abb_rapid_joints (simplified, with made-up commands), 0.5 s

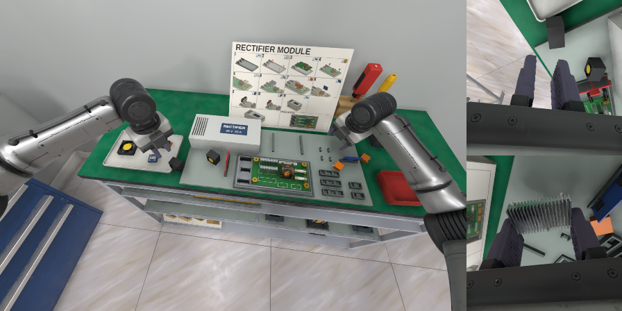R joints 53 50 -41 87 57 -97 89, 597 -414 81, 21 -6 -98, -90 -40 -17, 57. L joints 89 38 -86 95 90 -94 -82, 555 180 151, 0 0 -100, 64 -76 0, 21. Torso joints 277. Camera 230 -6 584, 55 -5 -84, -9 -100 0
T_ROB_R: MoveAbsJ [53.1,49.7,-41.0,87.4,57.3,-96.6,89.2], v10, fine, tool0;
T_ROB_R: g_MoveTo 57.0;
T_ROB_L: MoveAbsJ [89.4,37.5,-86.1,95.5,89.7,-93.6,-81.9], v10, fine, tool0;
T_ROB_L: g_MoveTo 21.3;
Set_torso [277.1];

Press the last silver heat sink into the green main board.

T_ROB_R: MoveAbsJ [51.7,55.0,-47.7,106.6,49.3,-87.1,57.9], v200, fine, tool0;
T_ROB_R: g_MoveTo 47.0;
